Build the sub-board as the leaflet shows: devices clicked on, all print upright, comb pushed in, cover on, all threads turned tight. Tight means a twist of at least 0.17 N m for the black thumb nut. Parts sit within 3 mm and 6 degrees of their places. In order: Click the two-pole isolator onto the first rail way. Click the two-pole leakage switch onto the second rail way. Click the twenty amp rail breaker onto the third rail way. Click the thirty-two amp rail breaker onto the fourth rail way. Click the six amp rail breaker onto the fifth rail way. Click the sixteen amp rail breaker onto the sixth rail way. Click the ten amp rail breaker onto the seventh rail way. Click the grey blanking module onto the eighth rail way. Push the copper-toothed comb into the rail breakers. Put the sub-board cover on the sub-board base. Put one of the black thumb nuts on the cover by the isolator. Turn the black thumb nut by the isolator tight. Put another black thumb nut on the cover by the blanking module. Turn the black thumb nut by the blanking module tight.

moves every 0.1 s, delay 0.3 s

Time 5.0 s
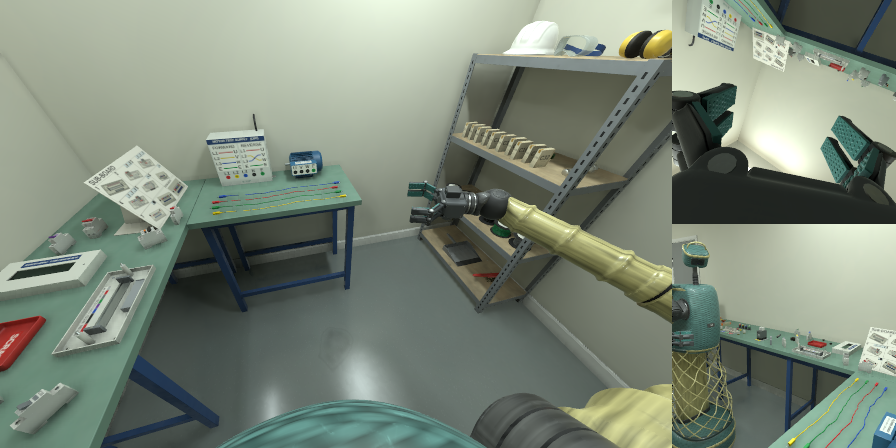C538 R555590396402507518483511402112e678597281

B573500502
B571500502
B571500501
B569500501
B567500502
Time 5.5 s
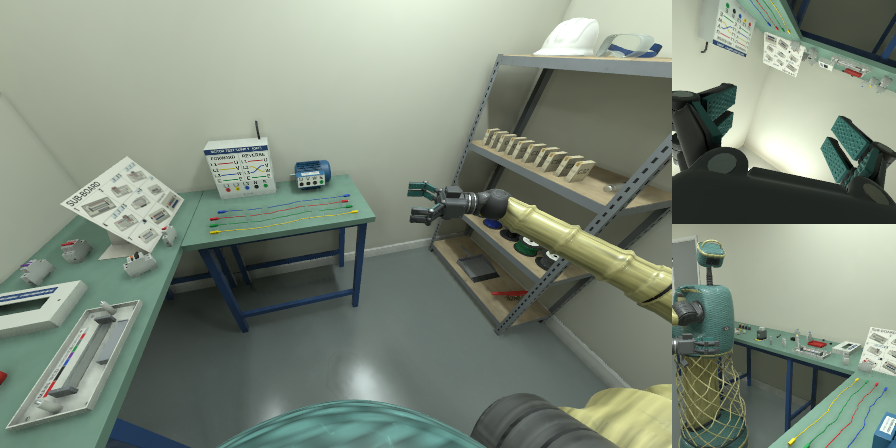C538 R555590396402507517483511402112e678597281

B564500502
B561500501
B558500501
B555500501
B553500501
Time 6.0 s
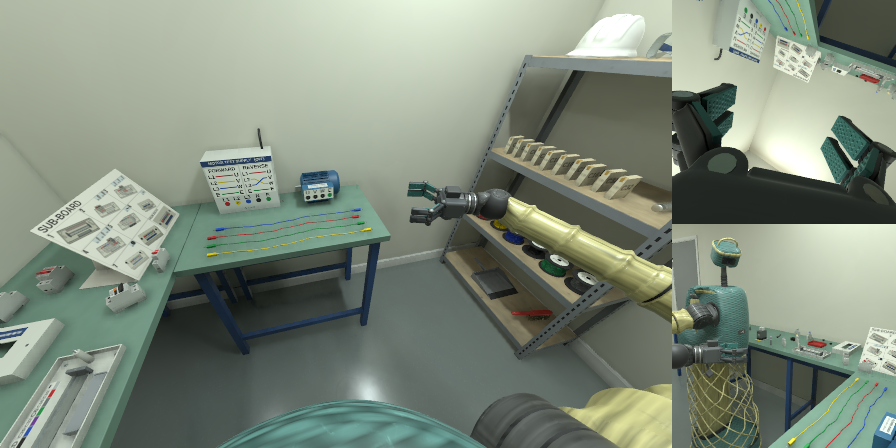C538 R555591396402507517483511402112e678596282

B549500501
B545500501
B540500501
B536500501
B532500501
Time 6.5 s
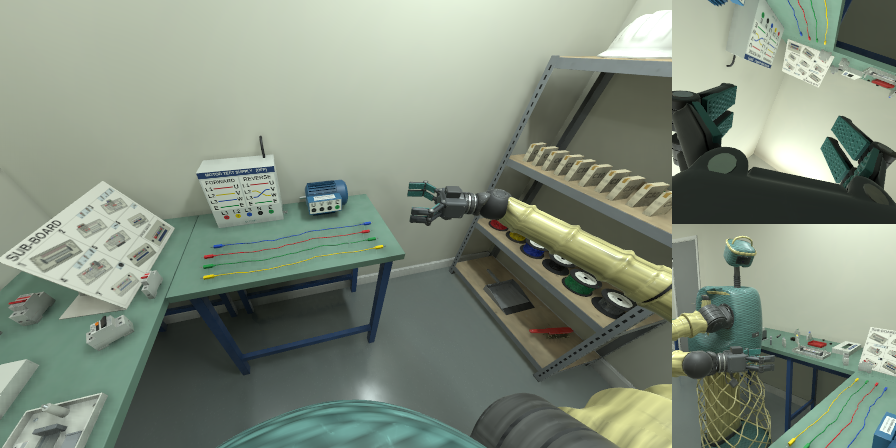C538 R555591396402507517483511402112e677596283

B527500501
B523500501
B518500500
B513500500
B508500500
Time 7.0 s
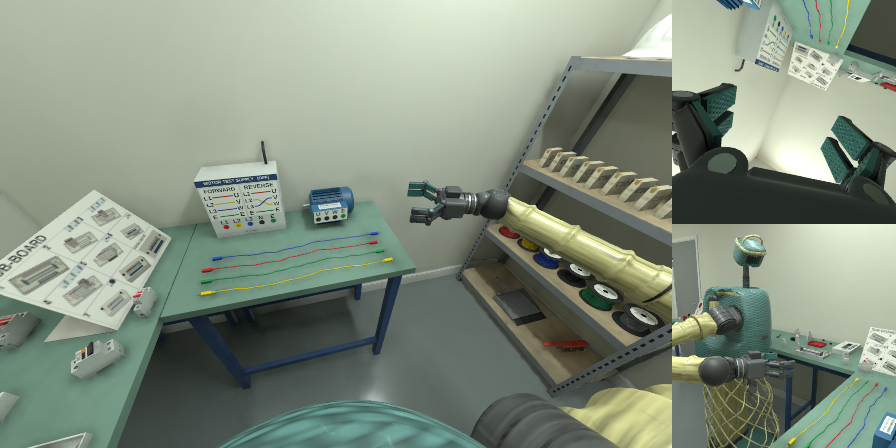C538 R555591396402507517483511402112e677596284

hold
B501500502
B500500508
B500500516
B500500523
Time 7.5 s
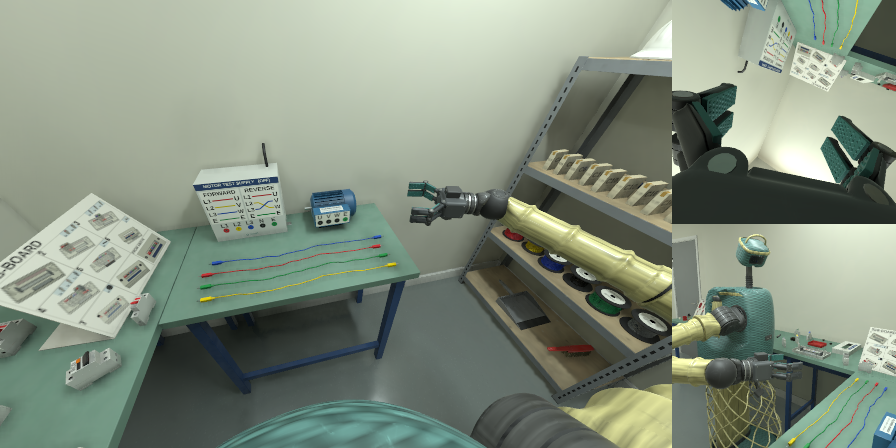C538 R555591396402507517483511402112e677596285

R498500500 B500500530
B500500536
R498499500 B500500542
B500500549
R498500500 B500500555
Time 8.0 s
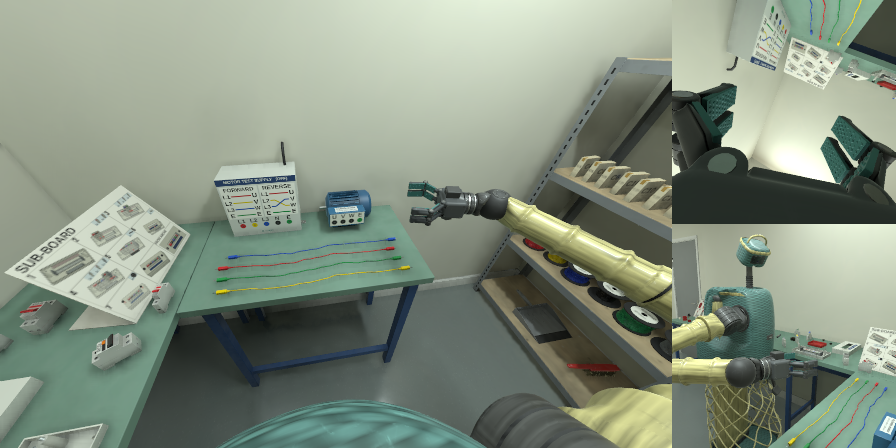C538 R555591396402507517483511402112e677597283

R498500500 B500500559
B500500564
B500500568
B500500572
R497499499 B500501575
